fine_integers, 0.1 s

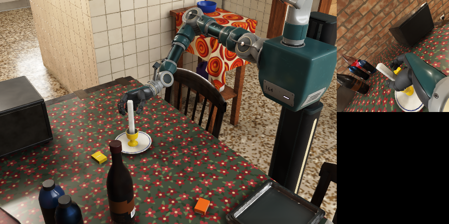R 514 -330 154, 62 74 -27, 76 -65 -1, 40, tips 15 19 124, 24 74 126, 6 74 125, -10 41 63, -22 39 58. Camera 1032 652 856, -49 -69 -54, -82 58 0
51367,-33046,15400,-19677,-9057,-14783,4007,1525,1931,12430,2372,7439,12563,644,7438,12545,-1014,4114,6345,-2178,3932,5765

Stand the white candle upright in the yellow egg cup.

50127,-34490,16006,-19673,-9057,-14780,4686,1529,1566,12425,2325,7762,12557,642,7765,12541,-1014,4110,6471,-2075,3932,5942
